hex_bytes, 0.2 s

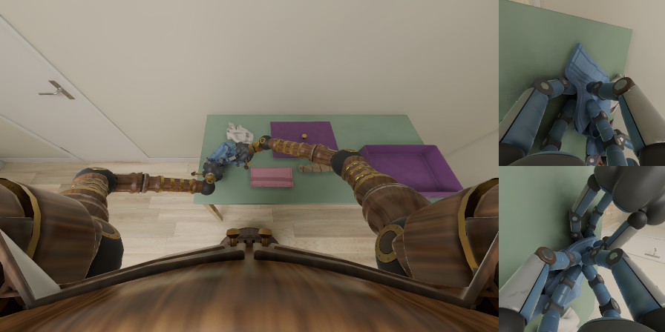R -131 918 533, -79 61 -1, -44 -56 70, 8, tips 0 -15 177, 13 0 176, 0 12 176, -14 0 176. L -215 956 525, -1 58 82, -71 -58 40, 28, tips 0 24 179, 24 0 179, 0 -24 179, -23 0 179. Base. Head 0 62. Camera 1785, 0 89 46, 100 0 0

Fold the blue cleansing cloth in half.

7C57CA87880D7F57E4FFF80088A7987207FD76A7FE71F76A8CF800775800800800800800800D77800800800800800800800800800800800800800800800800800
